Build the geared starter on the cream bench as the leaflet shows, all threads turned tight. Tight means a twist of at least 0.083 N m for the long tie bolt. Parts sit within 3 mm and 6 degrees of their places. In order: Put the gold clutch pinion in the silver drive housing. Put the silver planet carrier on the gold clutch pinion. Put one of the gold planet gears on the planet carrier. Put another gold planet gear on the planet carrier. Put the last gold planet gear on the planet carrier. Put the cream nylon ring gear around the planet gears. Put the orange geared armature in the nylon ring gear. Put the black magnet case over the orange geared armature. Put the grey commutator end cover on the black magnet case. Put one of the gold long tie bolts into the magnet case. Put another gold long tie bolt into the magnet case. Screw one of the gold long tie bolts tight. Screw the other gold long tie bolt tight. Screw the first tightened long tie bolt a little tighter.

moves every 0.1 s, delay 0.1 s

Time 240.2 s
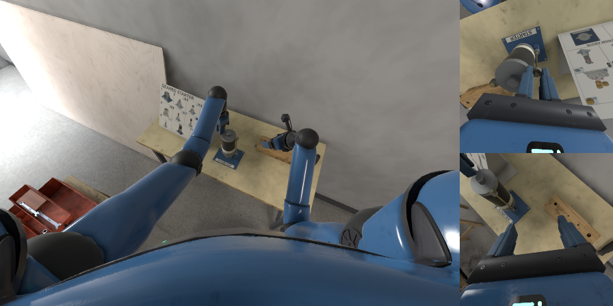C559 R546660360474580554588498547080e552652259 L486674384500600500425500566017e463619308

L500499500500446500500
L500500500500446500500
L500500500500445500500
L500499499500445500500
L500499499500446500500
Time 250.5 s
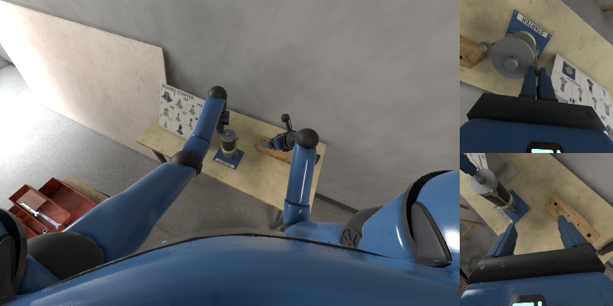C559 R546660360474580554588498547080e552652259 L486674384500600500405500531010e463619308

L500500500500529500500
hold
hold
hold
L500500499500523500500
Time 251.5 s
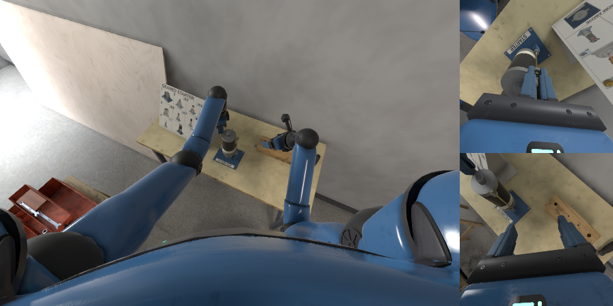C559 R546660360474580554588498547080e552652259 L486674384500600500506500600009e463619307

L501500498500532500500
hold
hold
hold
L500500498499518500500
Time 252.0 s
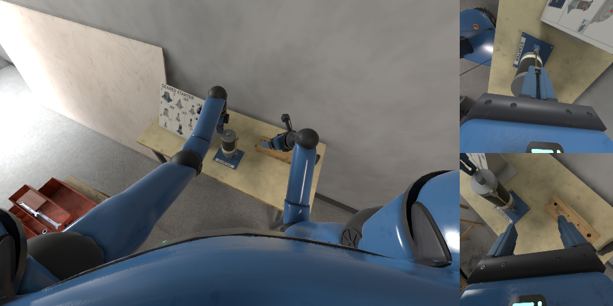C559 R546660360474580554588498547080e552652259 L486674384500600500525500597009e463619307

L500500498499536500500
L500500498500542500500
L500499498500540500500
L500499498500525500500
L499499498500509500500
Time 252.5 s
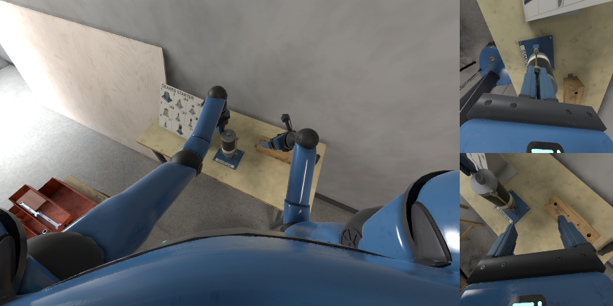C559 R546660360474580554588498547080e552652259 L486674384500600500578500563009e463619307

hold
hold
L500499499
hold
hold
hold
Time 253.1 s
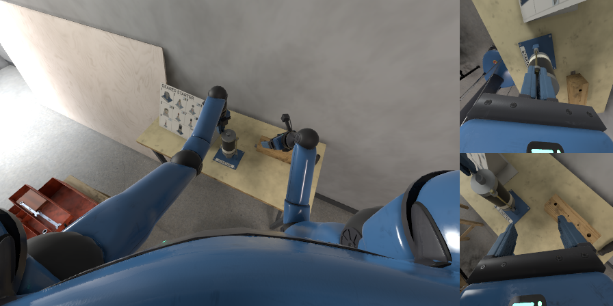C559 R546660360474580554588498547080e552652259 L486674384500600500579500562009e463619307

hold
hold
hold
hold
L500499499500500500511
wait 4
L500500500
hold
hold
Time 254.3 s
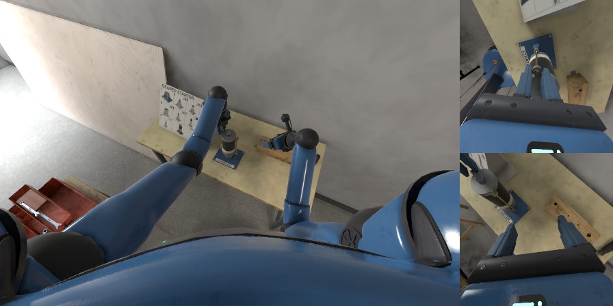C559 R546660360474580554588498547080e552652259 L486674384500600500579500562020e463619308

L499484500500500500509
L498471498501500500522
L497477491506501498500
L495489482511502497534
L493493476515501496500
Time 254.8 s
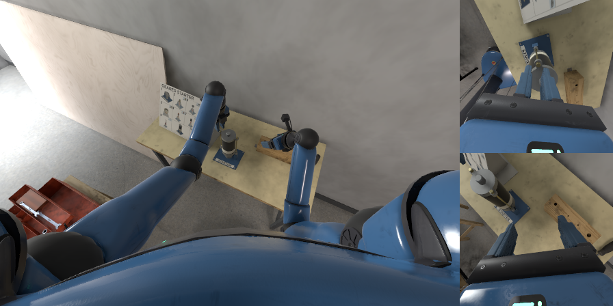C559 R546660360474580554588498547080e552652259 L485664381503600509579492560033e461627301

L492493474517501495534
L492493474517500495500
L492493474517500495518
L493493475517499495500
L493492475516498494500
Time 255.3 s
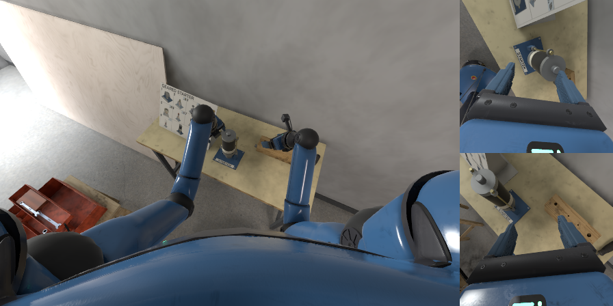C559 R546660360474580554588498547080e552652259 L480660365513589544577463553080e454645275

L495494481512499495500
L497498491
L499500499501500500500
hold
hold
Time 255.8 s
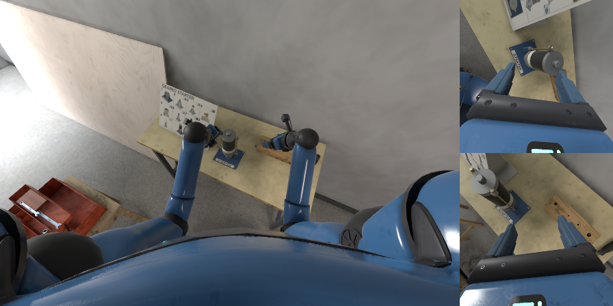C559 R546660360474580554588498547080e552652259 L479659362515585551575457550080e451649266

hold
hold
hold
hold
hold
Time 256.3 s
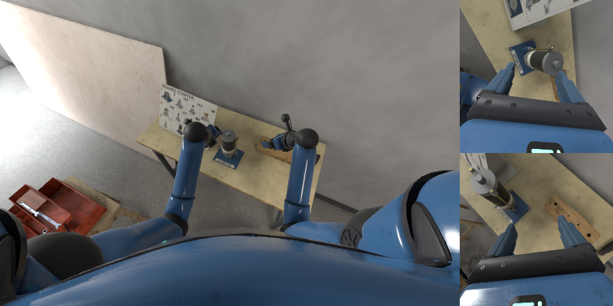C559 R546660360474580554588498547080e552652259 L479659362515585551575457550080e451649266

hold
hold
hold
hold
hold
hold
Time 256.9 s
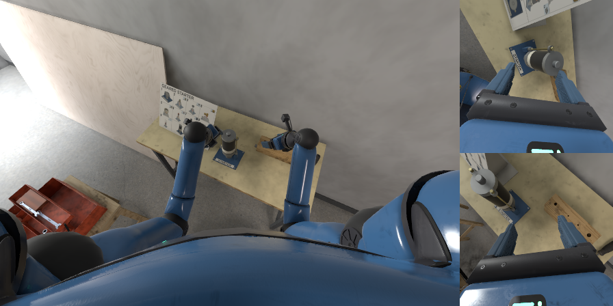C559 R546660360474580554588498547080e552652259 L479659362515585551575457550080e451649266

hold
hold
hold
hold
hold
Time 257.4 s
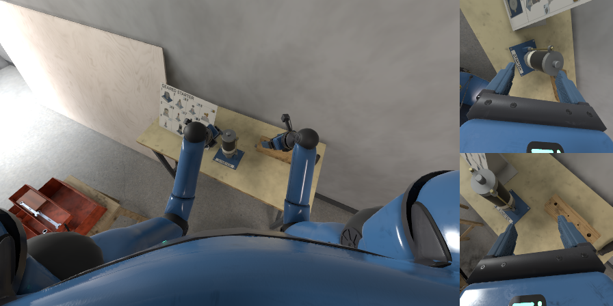C559 R546660360474580554588498547080e552652259 L479659362515585551575457550080e451649266

done
